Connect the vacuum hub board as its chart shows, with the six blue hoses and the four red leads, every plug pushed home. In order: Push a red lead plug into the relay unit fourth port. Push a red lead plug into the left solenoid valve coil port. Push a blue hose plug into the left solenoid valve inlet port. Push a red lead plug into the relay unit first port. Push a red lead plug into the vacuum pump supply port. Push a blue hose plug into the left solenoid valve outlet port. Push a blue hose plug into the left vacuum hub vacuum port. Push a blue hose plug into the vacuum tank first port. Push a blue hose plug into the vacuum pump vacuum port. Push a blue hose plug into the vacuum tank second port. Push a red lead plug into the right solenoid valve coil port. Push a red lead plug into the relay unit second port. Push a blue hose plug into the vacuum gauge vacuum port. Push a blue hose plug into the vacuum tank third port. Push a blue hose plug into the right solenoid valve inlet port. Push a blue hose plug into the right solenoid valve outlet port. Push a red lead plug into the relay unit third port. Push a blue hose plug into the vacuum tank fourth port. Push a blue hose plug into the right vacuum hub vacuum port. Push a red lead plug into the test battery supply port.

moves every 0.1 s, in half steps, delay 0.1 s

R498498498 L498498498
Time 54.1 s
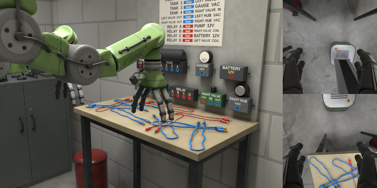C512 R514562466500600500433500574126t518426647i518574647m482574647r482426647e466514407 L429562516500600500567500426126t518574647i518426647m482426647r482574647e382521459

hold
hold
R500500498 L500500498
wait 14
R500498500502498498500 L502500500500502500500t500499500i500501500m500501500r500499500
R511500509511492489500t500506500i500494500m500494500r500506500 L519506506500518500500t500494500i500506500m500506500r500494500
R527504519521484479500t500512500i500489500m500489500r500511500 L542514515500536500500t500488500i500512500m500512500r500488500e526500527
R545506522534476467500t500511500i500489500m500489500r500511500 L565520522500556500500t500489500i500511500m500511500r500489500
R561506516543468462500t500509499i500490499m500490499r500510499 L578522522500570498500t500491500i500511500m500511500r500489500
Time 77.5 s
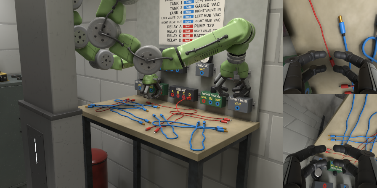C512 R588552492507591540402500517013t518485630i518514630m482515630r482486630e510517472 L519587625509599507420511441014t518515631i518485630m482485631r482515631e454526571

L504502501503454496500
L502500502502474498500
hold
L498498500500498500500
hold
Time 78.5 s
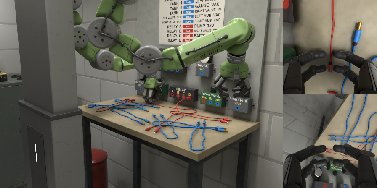C512 R588552492507591540402500517013t518485630i518514630m482515630r482486630e510517472 L520593625508599511440514421016t518516631i518484630m482484631r482516631e455526570

L498520500
hold
L496504499
hold
L496504499500498500500t500498501i500503500m500503500r500498501
L498506498t500496501i500505500m500505500r500496501
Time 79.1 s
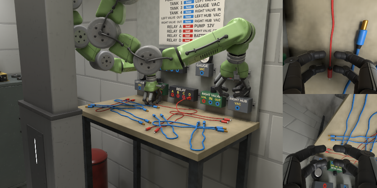C512 R588552492507591540402500517013t518485630i518514630m482515630r482486630e510517472 L520596625509599512440515421015t518515630i518484630m482484631r482515630e455526570

L500508498t500496501m500505500r500496501
Lt500497501i500505500m500505500r500496501
Lt500498501i500505500m500505500r500496501
Lt500498501i500505500m500505500r500496501
Lt500497501i500505500m500500499r500501501
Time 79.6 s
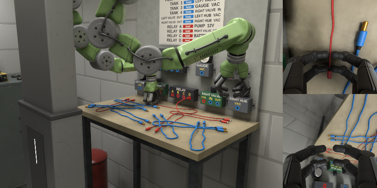C512 R588551492507591540402500517013t518485630i518514630m482515630r482486630e510517472 L521597625509599512441515421003t518510630i518491631m482490631r482509630e455526570

Lt500497501i500505500m500499499
Lt500496501i500505500
Lt500501500i500502499m500502499r500499500
Lt500494496i500511493m500511494r500490495
Lt500488491i500520485m500520487r500481488
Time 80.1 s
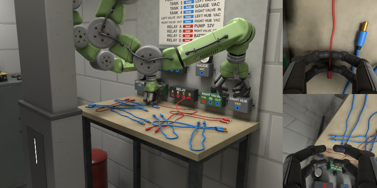C512 R588551492507591540402500517013t518485630i518514630m482515630r482486630e510517472 L521596625509599512441515421000t518508631i518493632m482489631r482510630e455526570

Lt500484489i500525480m500524483r500477483
hold
Lr500478484
hold
L496504499t500487491i500522484m500519487r500481487
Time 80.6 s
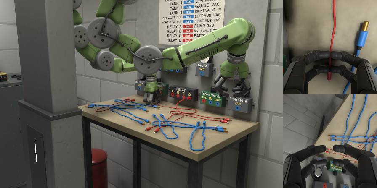C512 R588552492507591540402500517013t518485630i518514630m482515630r482486630e510517472 L521597625509599512440514421000t518508630i518494631m482492629r482507629e455526570

L494482497t500489493i500518487m500516490r500485490
L489454493500504500500t500492495i500515490m500512493r500488493
L486430488500524500500t500494497i500511494m500508496r500492496
L481426480499548504500t500497498i500507496m500504498r500496498
Re502498500 L481440478499568506500t500496498m500505498e494502497
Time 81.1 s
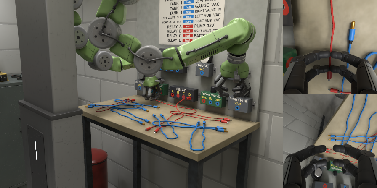C512 R589552492507591540402500517013t518485630i518514630m482515630r482486630e510517472 L519587623510599511432514428000t518508631i518494632m482492630r482508630e453526569

L485460480499578508500r500495497
L486482484499582510500i500508495m500506497r500494497
L488490485501582510500t500495497i500509494m500507496r500493496
L486496488501580510500t500494496i500510493m500508495r500492495
L486498488503580508500i500511493m500509495r500491495
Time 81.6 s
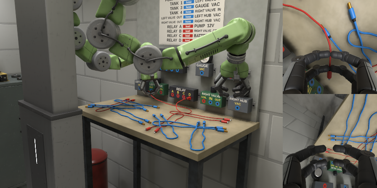C512 R589552492507591540402500517013t518485630i518514630m482515630r482486630e510517472 L516580619507600505401508488000t518508631i518494632m482492630r482508630e451527568

L484500488505582507500t500493496
L485504490505580505500i500512492m500510494r500490494
L492508499507578505500t500492495i500513491m500511493r500489493
L499512508506574503500i500514491m500512493r500488493
L517514524504554501500t500491494i500515490m500513492r500487492
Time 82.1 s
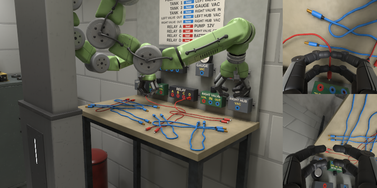C512 R588551492507591540402500517013t518485630i518514630m482515630r482486630e510517472 L513581617505600505417501556000t518508630i518494632m482492630r482508630e450529566

L533514536502530502500
L526508529t500490494i500516489m500514491r500486491
L510502511t500490493i500517488m500515490r500485490
Lt500489493r500484490
L496498497500500498500t500490494m500514491r500486491
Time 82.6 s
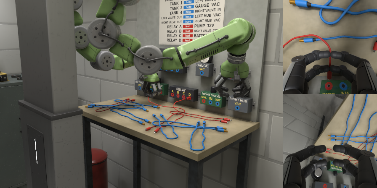C512 R589552492507591540402500517013t518485630i518514630m482515630r482486630e510517472 L518584623505600506430499571000t518508630i518494632m482492630r482508630e455527571

Lt500492495i500513491m500511493r500489493
Lt500495497i500510494m500507496r500493496
Lt500496498i500507496m500505498r500495498
L500500502i500508495m500506497r500494497
L505498505t500495497i500509494m500507496r500493496
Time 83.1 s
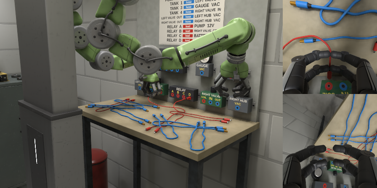C512 R588552492507591540402500517013t518485630i518514630m482515630r482486630e510517472 L518584622505600505430500571000t518508631i518494632m482492631r482508631e455527571

L509496509500502500500i500510494r500492496
L512496513t500494496i500511493m500508495r500491495
L512498513t500493496m500509495
L512498513i500512492m500510494r500490494
L510498511t500492495i500513491m500511493r500489493
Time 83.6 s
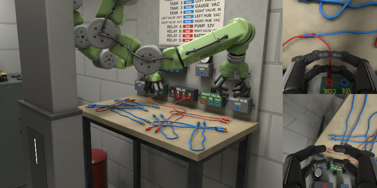C512 R588552492507591540402500517013t518485630i518514630m482515630r482486630e510517472 L521584625505600505430500572000t518508631i518494632m482492631r482508631e458525573

L507498507i500514491m500512493r500488493
L505496505502500498500t500491494i500515490m500512492r500488492
L504492503503500496500m500513492r500487492
L504490503505500493500t500490494i500516489m500514491r500486491
L504490503t500490493i500517488
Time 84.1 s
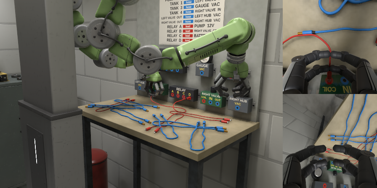C512 R588551492507591540402500517013t518485630i518514630m482515630r482486630e510517472 L522583626506600506430500572000t518508631i518494632m482492630r482508630e459524574

Lt500489493m500515490r500485490
Lt500489492i500518487m500516489r500484489
Lt500488492i500519486m500517489r500483489
Li500520485m500518488r500482488
Lt500487491m500518487
Li500521484m500519487r500481487
L504492503t500486490i500522483m500520486r500480486
L507488505503500496500i500523483m500520485r500480485
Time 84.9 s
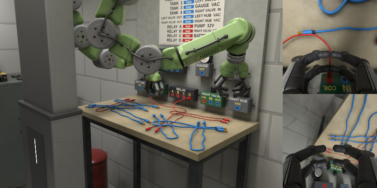C512 R588551492507591540402500517013t518485630i518514630m482515630r482486630e510517472 L522583626507599507431500572000t518507631i518493632m482492631r482508630e458525573

L511482509505500493500i500523482m500521485r500479485
L516480512t500485489i500524481m500522484r500478484
L518480516i500525480m500523483r500477483
L523482519t500484488m500523482r500477482
L525484521i500526479m500524481r500476481
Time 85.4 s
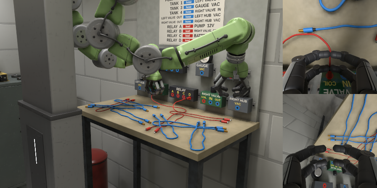C512 R588551492507591540402500517013t518485630i518514630m482515630r482486630e510517472 L523582627509599509431500572000t518507631i518494632m482492631r482508631e458525573

L529480522
L532478526
L527480521
L518486514
L509492507
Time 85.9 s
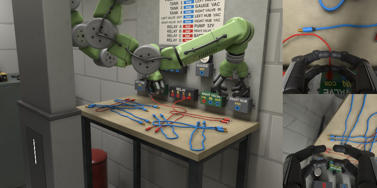C512 R587551491507591541402500517013t518485630i518514630m482515630r482486630e510517472 L523582628508599508431500572000t518507631i518494632m482492631r482508631e460523575

L502496502
L500496500
L502496500502500498500
hold
hold
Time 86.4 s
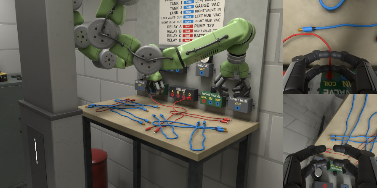C512 R589552492507591540402500517013t518485630i518514630m482515630r482486630e511517473 L523582627510599510430500572000t518507631i518494632m482492631r482508631e458525573

Lt500485489i500524481m500522483r500477483
L502494500t500493494i500513489m500512490r500487490
L500492500t500503498i500498496m500499497r500500497
L498488498t500507500i500492499m500493500r500506500
L489468489t500508501i500490500m500492500r500507500
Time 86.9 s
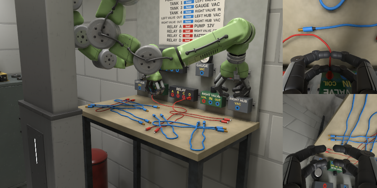C512 R589552492507591540402500517013t518485630i518514630m482515630r482486630e510517472 L523582627510599509430500572000t518509629i518493629m482491630r482509630e458525573

L475452475500504500500i500492501r500507500
L456458459498522500500t500502500i500497500m500497500r500503500
L449474450498542502500
L456498453497562504500t500499500m500501500r500499500
L471514462497576508500
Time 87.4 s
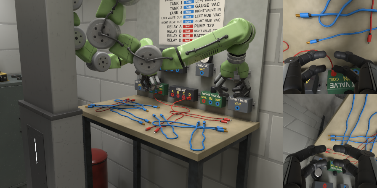C512 R588552492507591540402500517013t518485630i518514630m482515630r482486630e510517472 L516573619511599508446500584015t518516630i518484630m482484630r482516630e451527567

L481526466497580508500
L485528466497580510500
L485528464499580510500
L485524464501580508500
L487522465501580508500
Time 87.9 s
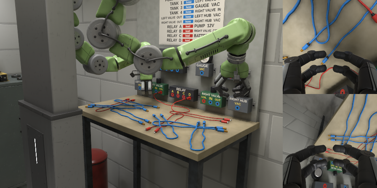C512 R589552492507591540402500517013t518485630i518514630m482515630r482486630e510517472 L511580610505600500514500599014t518515630i518484630m482485630r482515630e448530564

L490522471501576508500
L495528478503562504500
L496530486502542502500
L497520494500522502500
hold
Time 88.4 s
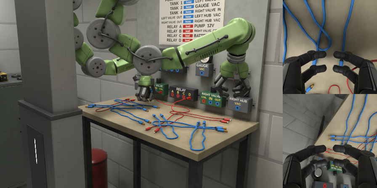C512 R588552492507591540402500517013t518485630i518514630m482515630r482486630e510517472 L510587604500600500563500578014t518515630i518484630m482485630r482515630e446533561

hold
hold
L500518502t500501500m500499500r500501500
L505534507
L513530519
L522514529
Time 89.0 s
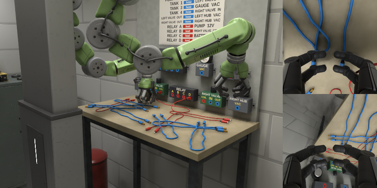C512 R588551492507591540402500517013t518485630i518514630m482515630r482486630e510517472 L511591604499600499564501577015t518515631i518484630m482485630r482515630e447533561

L527504533
L524500529
L515496518
hold
hold
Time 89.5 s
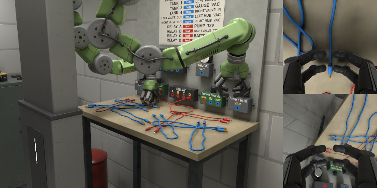C512 R589552492507591540402500517013t518485630i518514630m482515630r482486630e510517472 L516593611499600499564501577014t518515630i518484630m482484630r482516630e454530567

Lt500502500
L498500502
L496516503502500498500
L496528501t500502501
L496522501
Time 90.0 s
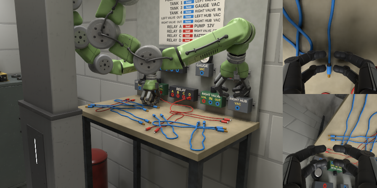C512 R588552492507591540402500517013t518485630i518514630m482515630r482486630e510517472 L517594611500600500564500577015t518515630i518484630m482484630r482516630e454531567

hold
L496502499
hold
Lt500498500i500502500m500502500r500498500
Lt500495500i500504500m500504500r500495500
